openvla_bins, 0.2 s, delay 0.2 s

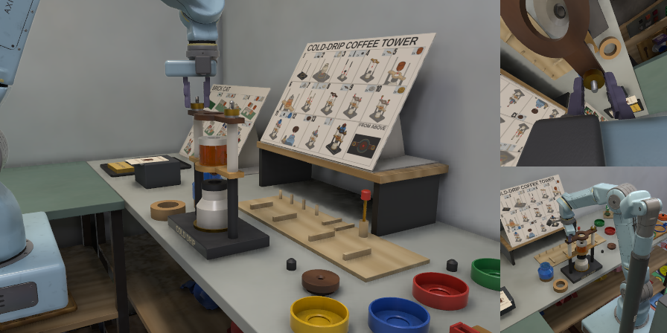R -99 -139 960, 0 98 22, -99 3 -11, 28. Camera 1146, 0 -98 -21

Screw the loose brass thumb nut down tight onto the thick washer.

128 128 128 128 129 128 65
